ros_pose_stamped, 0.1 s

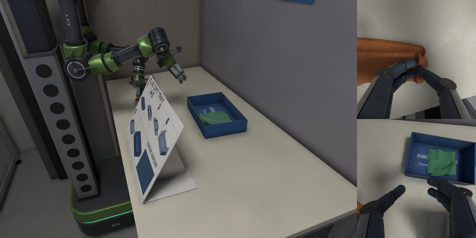R 462 -224 201, 50 0 -87, 16 -98 9, 42, tips 0 -30 145, 12 29 147, -12 29 146. L 294 -31 33, 0 -2 -100, -46 -89 2, 0, tips 0 5 145, 12 -9 147, -12 -9 146. Base. Camera 156 -1223 625, 24 81 -53, 95 -30 -4
right_pose: {position: {x: 0.4624, y: -0.2239, z: 0.2012}, orientation: {x: 0.962, y: 0.087, z: 0.256, w: 0.021}}
right_gripper: {position: 0.0422}
right_thumb: {thumb_x: 0.0000, thumb_y: -0.0305, thumb_z: 0.1453}
right_index: {index_x: 0.0115, index_y: 0.0287, index_z: 0.1466}
right_middle: {middle_x: -0.0115, middle_y: 0.0290, middle_z: 0.1465}
left_pose: {position: {x: 0.2936, y: -0.0308, z: 0.0332}, orientation: {x: 0.971, y: -0.238, z: 0.000, w: 0.008}}
left_gripper: {position: 0.0000}
left_thumb: {thumb_x: 0.0000, thumb_y: 0.0054, thumb_z: 0.1451}
left_index: {index_x: 0.0115, index_y: -0.0086, index_z: 0.1468}
left_middle: {middle_x: -0.0115, middle_y: -0.0087, middle_z: 0.1462}
base: {forward: 0.0000, left: 0.0000, turn_left: 0.000}

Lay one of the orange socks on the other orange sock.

right_pose: {position: {x: 0.4625, y: -0.2240, z: 0.2010}, orientation: {x: 0.962, y: 0.087, z: 0.256, w: 0.021}}
right_gripper: {position: 0.0429}
right_thumb: {thumb_x: 0.0000, thumb_y: -0.0307, thumb_z: 0.1456}
right_index: {index_x: 0.0115, index_y: 0.0288, index_z: 0.1467}
right_middle: {middle_x: -0.0115, middle_y: 0.0298, middle_z: 0.1469}
left_pose: {position: {x: 0.3072, y: -0.0395, z: 0.0341}, orientation: {x: 0.978, y: -0.206, z: 0.000, w: 0.008}}
left_thumb: {thumb_x: 0.0000, thumb_y: -0.0101, thumb_z: 0.1370}
left_index: {index_x: 0.0115, index_y: 0.0045, index_z: 0.1410}
left_middle: {middle_x: -0.0115, middle_y: 0.0030, middle_z: 0.1412}
base: {forward: 0.0000, left: -0.0001, turn_left: 0.000}
